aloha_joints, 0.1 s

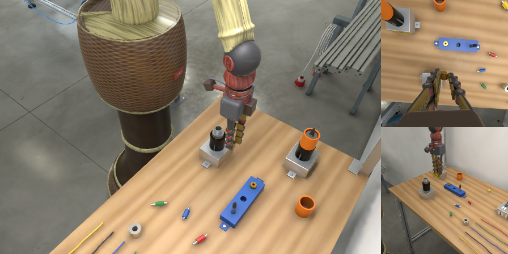R joints 25 22 35 92 0 29 -25, 533 -233 181, 2 -1 -100, 0 -100 1, 19. Torso joints 410. Base. Camera 738 -794 883, -35 57 -74, 85 52 0
[0.437, 0.390, 0.607, 1.605, 0.002, 0.515, -0.438, 0.15, 0.410, 0.000, 0.000, 0.000]

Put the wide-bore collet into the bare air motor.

[0.413, 0.273, 0.636, 1.731, 0.005, 0.491, -0.417, 0.00, 0.410, 0.000, 0.000, 0.000]
